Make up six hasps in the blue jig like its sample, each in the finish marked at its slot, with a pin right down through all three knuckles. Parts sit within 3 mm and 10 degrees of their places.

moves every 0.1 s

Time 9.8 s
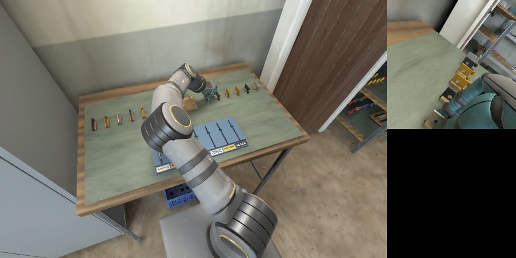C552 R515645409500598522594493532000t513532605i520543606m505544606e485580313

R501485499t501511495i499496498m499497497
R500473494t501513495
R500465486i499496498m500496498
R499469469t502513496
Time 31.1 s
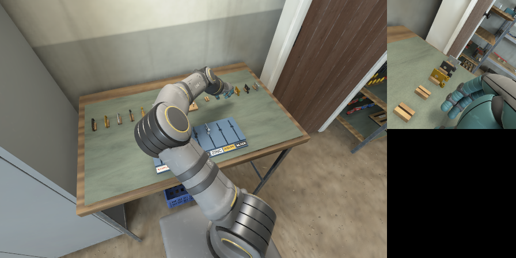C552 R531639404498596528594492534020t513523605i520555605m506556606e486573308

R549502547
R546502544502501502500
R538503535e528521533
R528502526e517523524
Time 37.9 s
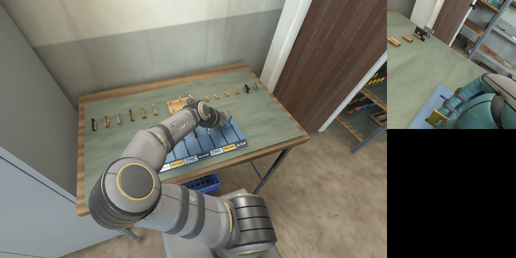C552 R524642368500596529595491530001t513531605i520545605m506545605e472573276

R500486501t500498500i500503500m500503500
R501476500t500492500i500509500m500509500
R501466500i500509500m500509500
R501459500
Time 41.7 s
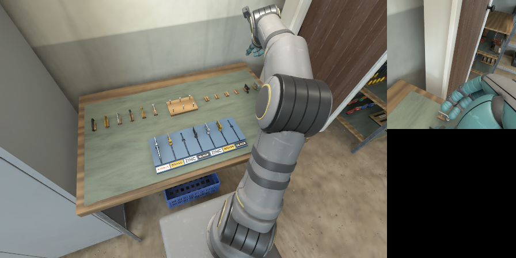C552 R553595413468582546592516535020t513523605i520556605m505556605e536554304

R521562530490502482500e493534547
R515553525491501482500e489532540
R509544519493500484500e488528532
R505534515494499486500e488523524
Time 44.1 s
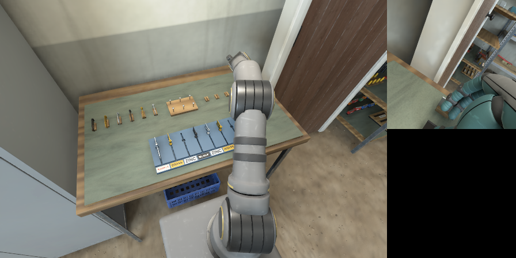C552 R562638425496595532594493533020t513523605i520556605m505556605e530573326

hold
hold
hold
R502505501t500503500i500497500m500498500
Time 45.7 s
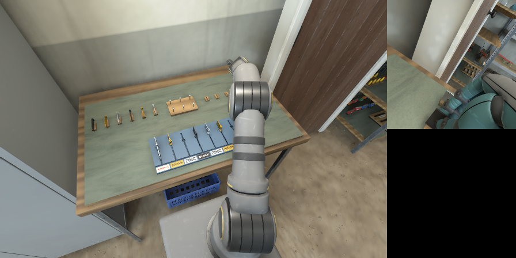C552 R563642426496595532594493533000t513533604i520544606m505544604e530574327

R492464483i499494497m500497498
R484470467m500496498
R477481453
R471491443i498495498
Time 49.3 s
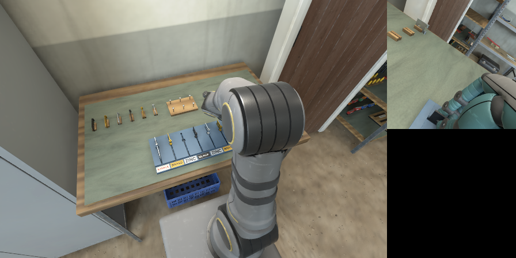C552 R536643372494597525596498528000t512532605i520544606m505544605e520548291

R501490501t500498500i500505501m500503500
R503483504t500498499i500505500m500503500
R511481516501500500500t501492499i500514499m500509500
R520483530502499500500i500512500
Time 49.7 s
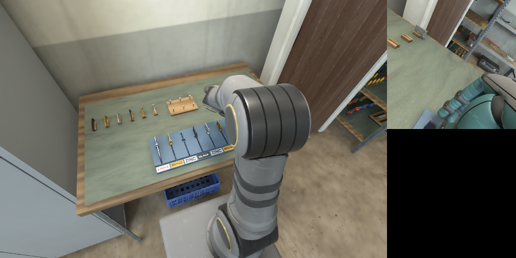C552 R537638374494597525596498528010t512527604i519549607m505550604e521547290

R529490544i500509499m500507501e503509526
R535497553503499499500t500498500i501504499e504514537
R539502558503499499500
R540505560504499499500
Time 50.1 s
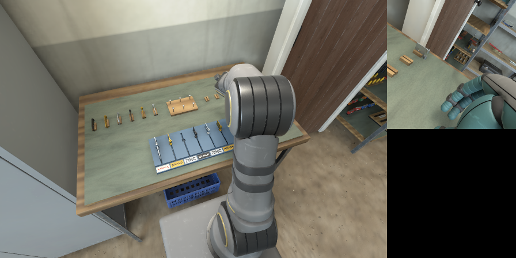C552 R548637391495596527596497529020t513523604i520555605m505555605e522551300

R541506560504498499500
R541506561504498499500
R541506561504498499500
R541506560504498500500
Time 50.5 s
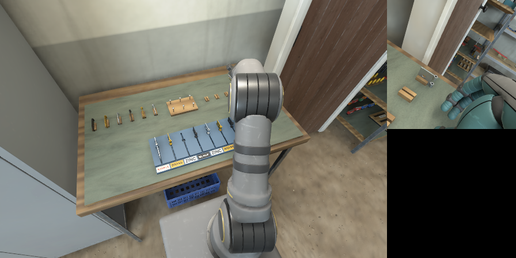C552 R561638410495595530595495531020t513523604i520556605m505555605e526560314

R539506558504498500500
R537505554504499499500
R530504544503499499500
R522503533
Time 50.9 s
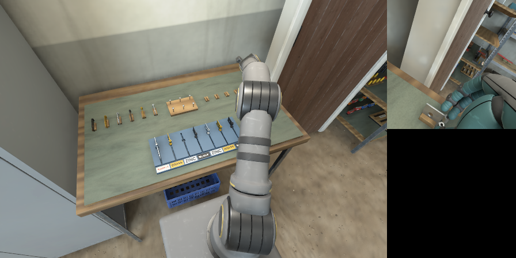C552 R572640426495594533594494532020t513523604i520556605m505555605e534573326

R514502519
R507501510502500500500
hold
hold
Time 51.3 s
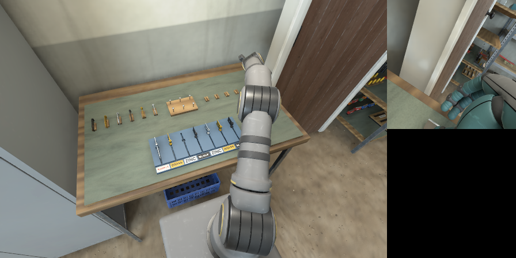C552 R574640430495594534594493532020t513523604i520556605m505555605e536579329

hold
hold
R500505500t500504500i500496500m500495500
R500510499
R500513499i500495500m500495499
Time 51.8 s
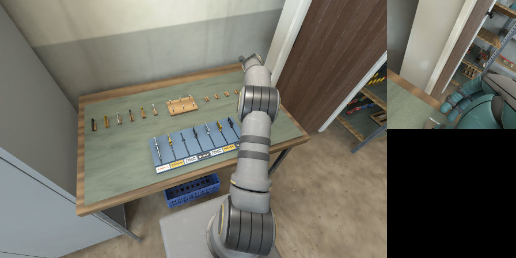C552 R575642430495594535594493532013t513526604i520552605m505551605e536579329

R500512499t500503500i500495500m500494499
R499509500t500503500i500495500m500495500
Ri500495500
Rt500503500i500495500m500496500
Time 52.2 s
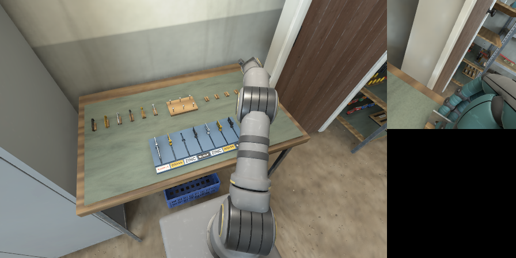C552 R574645430495594535594493532005t513529604i520547605m505546605e536581330

Rt500503500i500495500m500495500
Rt500503501i500495500
R500498500t500504500
R501491500t500502499i499498499m500499499
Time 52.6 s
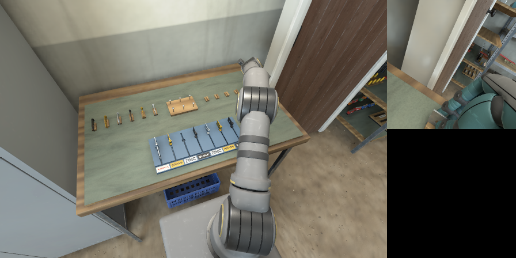C552 R574645430495594535594493532000t513531605i521543606m505543606e536581330

R499482499t500506497i498497498m500498498
R492470493t501510496i498496498m499496497
R482464484t501511496i499498499
R467470472t502512496i500498499m499495498
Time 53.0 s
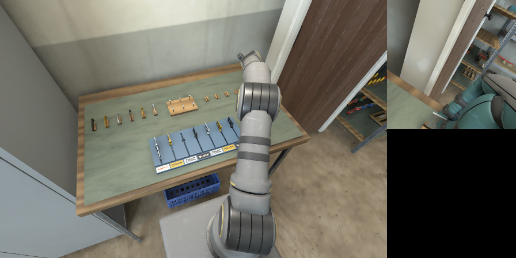C552 R571636427495594535594493532000t512531604i519540605m505542605e534575327

R456482461m500495498e476456468
R449493454
R446498451
R445499450
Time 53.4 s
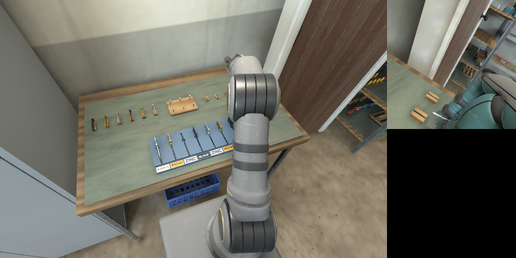C552 R555633413495593535594493532000t512531604i520540605m505542605e526562316

R444500450
R444500450499500500500
R444500450
R444500450
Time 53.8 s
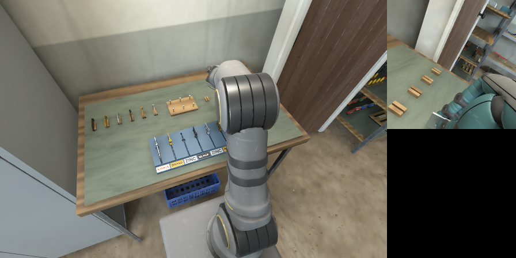C552 R537633398495593535594493532000t512531604i520540605m505542605e519553304

R444500451
R444500451
R444500451
R444500451
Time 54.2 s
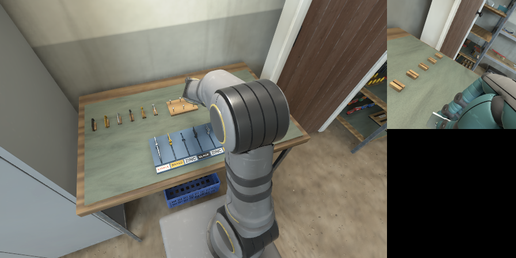C552 R519633382495594535594493532000t512531604i520540605m505542605e517549294

R445500451
R444500451
R444499451
R446500453
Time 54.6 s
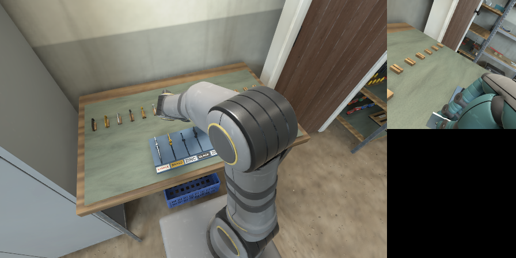C552 R501633366495594535594493532000t512531604i520540605m505542605e516547287

R450502456
R462508466t502512496i500499499
R475513478
R487512489
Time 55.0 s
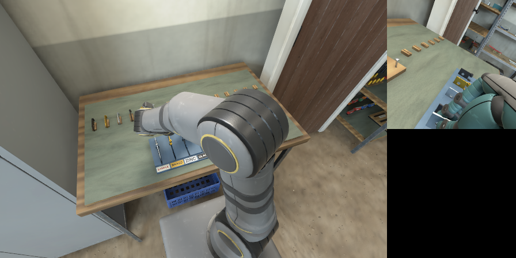C552 R490635357495594535594493532000t512531604i520540605m505542605e513547285

hold
hold
hold
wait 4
R501500501t503512496i499500500m499494497
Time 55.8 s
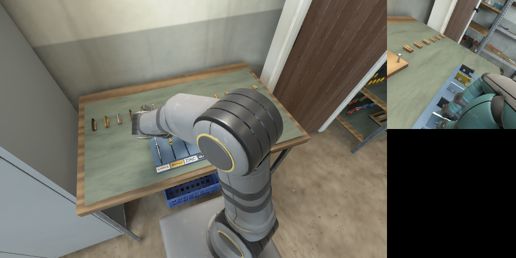C552 R488637355495594534594493532000t512531604i520540605m505542605e512547286

hold
hold
R502504501500506502500
R503507502500512504500i500497499m500496498
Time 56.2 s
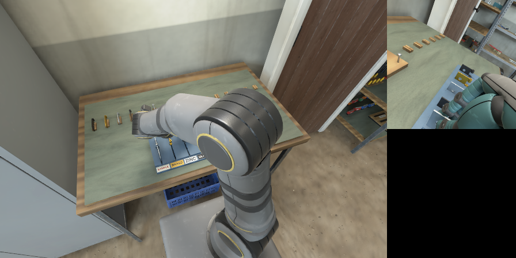C552 R489637355495594534595494531000t513531604i519542605m504541605e512548286

R503509502
R502508502500507502500
R501508500
R501508500
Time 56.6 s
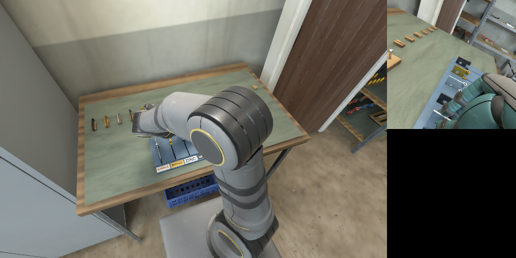C552 R489640356496594535598496522000t513531604i520542605m505541605e510549289

R500509500
R501509501
R500509501
R501509501
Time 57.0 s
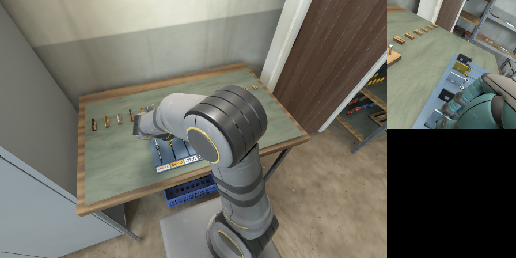C552 R489642356496594535598497522000t513532604i520542605m505542605e508549290

R501506501t501511496i499498499m500495497
hold
hold
hold
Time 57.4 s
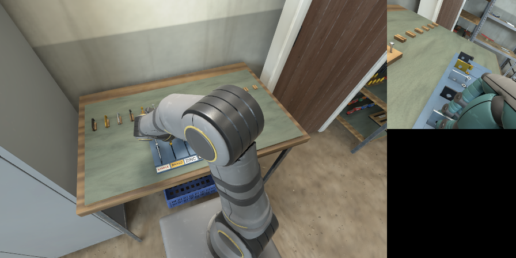C552 R489643356496594535598497522000t513531604i520541605m505542605e508550291

R501498500
R501494500
R501491500
R501488500
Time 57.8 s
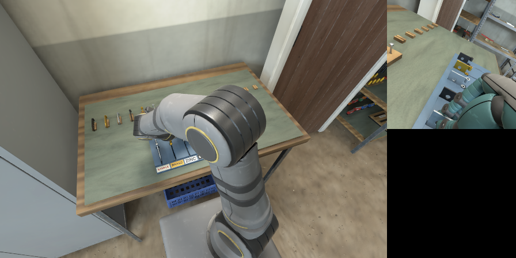C552 R489642356496594535598497522000t513531604i520541605m505542605e509549290

R501487500
R501488500
R500491501
R500495501
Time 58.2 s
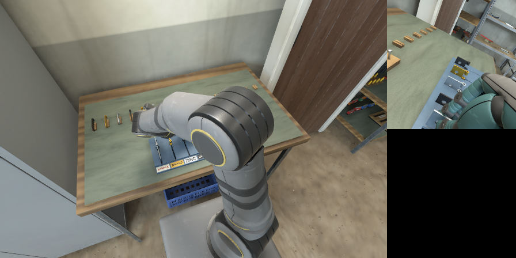C552 R489639355496594535598497522000t513531604i520541605m505542605e510548288

hold
hold
hold
R500503501499498497500
R499506501498496494500t500512496i500499500
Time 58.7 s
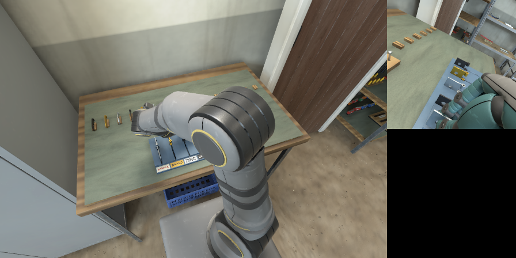C552 R489638356496594535597496522000t513531604i520541605m505542605e510548288

R499508501498495494500
R500509500
R500509500
R501510500
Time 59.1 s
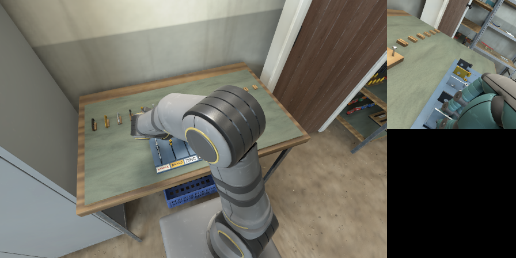C552 R489641355500594533596491526000t513533604i521543606m506542605e508550290

R501509501
R501509501t500510496i498496498m499494497
R501505501
R501503500
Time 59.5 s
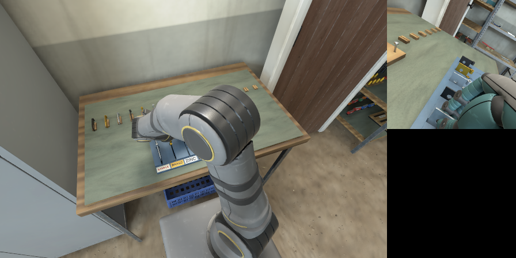C552 R489643356500594533596491526000t513533604i520543606m505543605e507550291

hold
hold
R502499500
R502496500
R502492500
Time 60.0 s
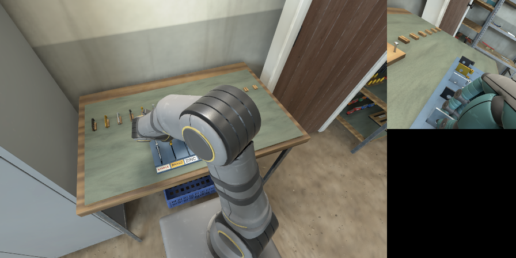C552 R489643355500594533596491526000t513533604i520543605m505543605e507550291

R502489500
R501487501
R500488501
hold
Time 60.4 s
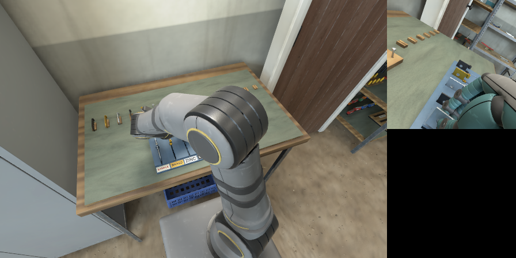C552 R489639355500594533596491526000t513533603i520544606m505543605e509549289

R500495501
hold
Rt499509497
hold
